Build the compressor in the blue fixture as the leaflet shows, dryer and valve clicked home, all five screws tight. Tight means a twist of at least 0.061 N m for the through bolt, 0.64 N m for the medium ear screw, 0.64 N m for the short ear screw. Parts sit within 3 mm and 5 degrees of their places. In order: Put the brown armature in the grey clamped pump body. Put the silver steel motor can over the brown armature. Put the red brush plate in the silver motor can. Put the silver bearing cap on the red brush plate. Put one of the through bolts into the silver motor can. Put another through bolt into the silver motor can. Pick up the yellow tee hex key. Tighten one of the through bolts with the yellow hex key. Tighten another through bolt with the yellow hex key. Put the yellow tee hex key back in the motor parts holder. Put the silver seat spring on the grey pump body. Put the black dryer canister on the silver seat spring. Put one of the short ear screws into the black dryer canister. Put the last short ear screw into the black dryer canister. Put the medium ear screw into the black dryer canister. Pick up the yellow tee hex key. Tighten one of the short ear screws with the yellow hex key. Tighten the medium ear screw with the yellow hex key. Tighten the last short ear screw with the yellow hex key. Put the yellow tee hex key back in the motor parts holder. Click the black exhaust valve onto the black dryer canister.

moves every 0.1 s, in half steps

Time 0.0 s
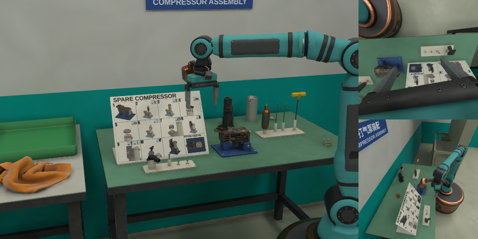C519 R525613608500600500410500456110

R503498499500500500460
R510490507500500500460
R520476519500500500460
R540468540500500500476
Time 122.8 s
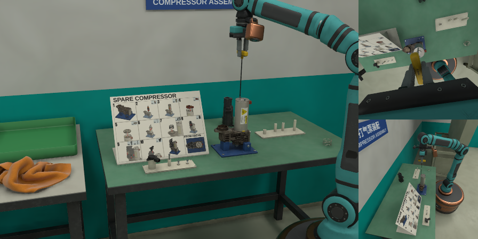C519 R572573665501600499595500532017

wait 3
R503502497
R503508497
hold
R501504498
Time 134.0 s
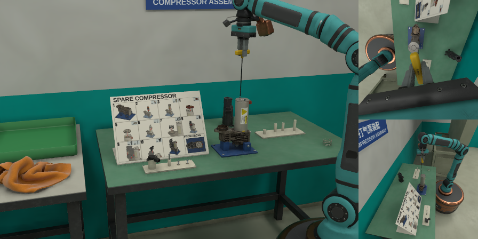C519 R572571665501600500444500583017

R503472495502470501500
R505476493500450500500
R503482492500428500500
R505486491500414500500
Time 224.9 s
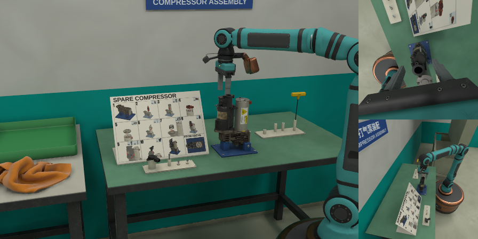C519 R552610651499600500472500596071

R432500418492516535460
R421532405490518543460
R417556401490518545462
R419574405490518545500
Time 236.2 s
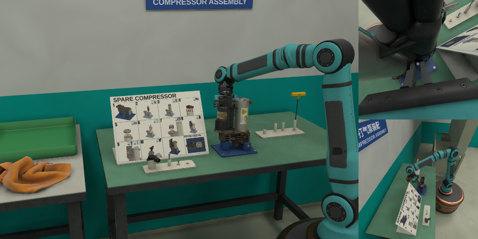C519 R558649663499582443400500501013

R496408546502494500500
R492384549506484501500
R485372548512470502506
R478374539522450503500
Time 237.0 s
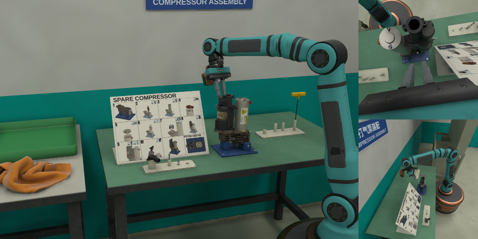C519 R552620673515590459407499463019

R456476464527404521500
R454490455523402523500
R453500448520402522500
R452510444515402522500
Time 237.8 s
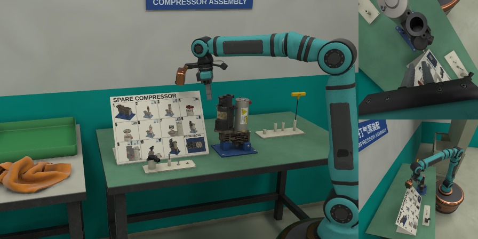C519 R536620658514599499492500400019

R454540422498402506500
R456544422500402500500
R458548421501402496500
R458550421505404493500
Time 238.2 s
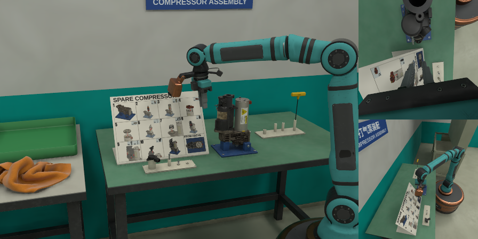C519 R530626647512599505537500407019

R458554420507404490500
R459554422512406489500
R460558422516406488500
R460560424521408488500
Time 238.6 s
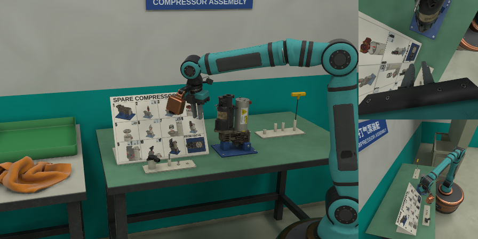C519 R522636634512598517582500443019

R459562424524410490500
R457564425527410492500
R456566424530412495500
R456572422532412499500
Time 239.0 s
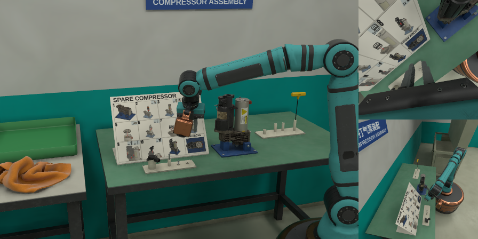C519 R516646623504594535599500487019

R455576422532414503500
R456580422532418507500
R461582426529424508500
R470578439523440508500
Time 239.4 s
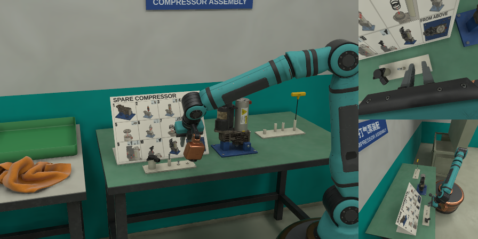C519 R508658611485586548595500531019

R480566453516458508500
R490544473509476505500
hold
hold
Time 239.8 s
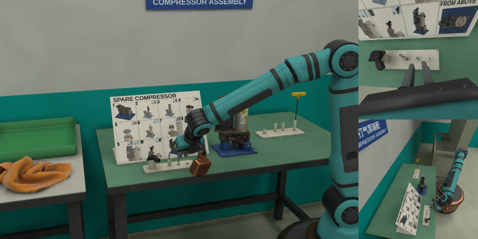C519 R506667605473582551588499548019

R501500498
hold
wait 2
R497510508
R492524517
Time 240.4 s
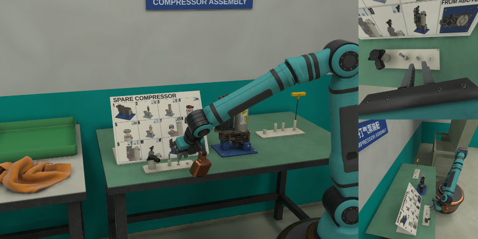C519 R505668605472582550587499549019

R489536524
R488540526
R489536522
R491528518
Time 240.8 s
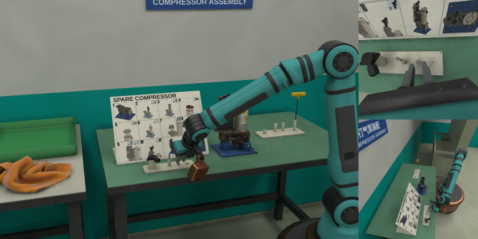C519 R503674609473582550587499549019

R496518512
hold
hold
hold
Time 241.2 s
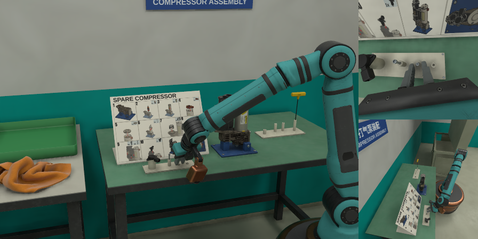C519 R503676611473582550587499549019

R503498500499500502481
hold
hold
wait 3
R501482498
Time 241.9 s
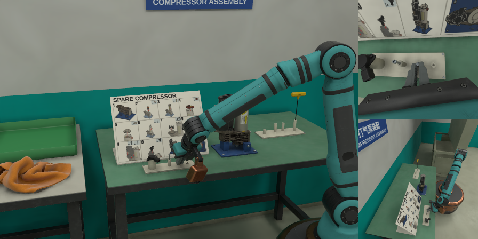C519 R503677611472582550587500549007

R503464500
R518440503
R538426509500498500500
R571420519
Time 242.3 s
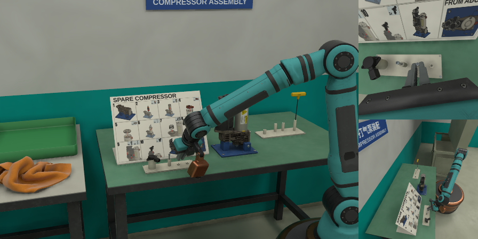C519 R504670611472582550587500549007

R599420528
R620428534500496500500
R632436539
R638444541500496500500
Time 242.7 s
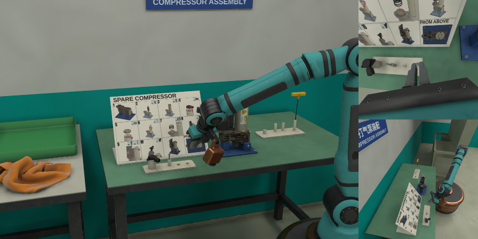C519 R520659616471582549586500551007

R642448543
R642452547501498498500
R642454551501498498500
R639456554501496498500
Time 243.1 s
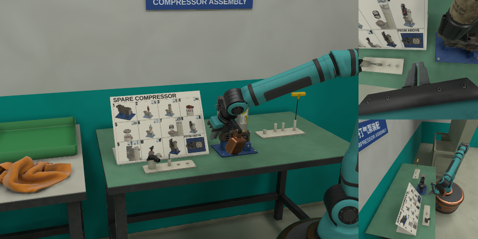C519 R539652622470582549585500552007

R638460559
R628462565500496500500
R612466572
R576476571
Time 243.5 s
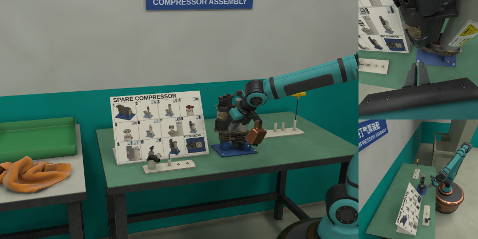C519 R561646633469582547584501555007

R540488564
R506504553
R489516543
R488516529
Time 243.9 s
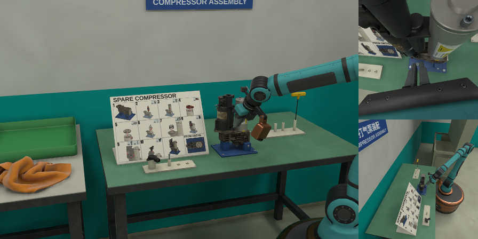C519 R566645642469582548584500554007

hold
hold
hold
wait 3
R498498499
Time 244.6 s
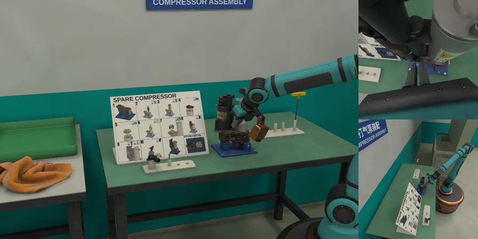C519 R564647644469582548584500554007

hold
hold
hold
hold
R493500508
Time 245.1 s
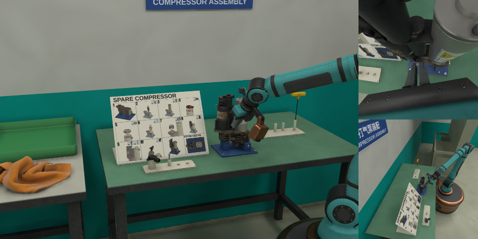C519 R564647644469582548584500554007

R488502516
R487502518500498500500
R492500512
hold
